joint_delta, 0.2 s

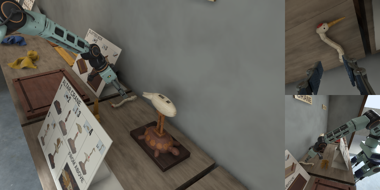R joints -45 64 -31 72 10 25 41, 714 243 83, 51 -13 -85, 23 97 -2, 48. Torso joints 386. Base. Camera 188 -550 691, 54 64 -55, 79 -61 6

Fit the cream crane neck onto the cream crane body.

R502507502496505491507500 B500500500
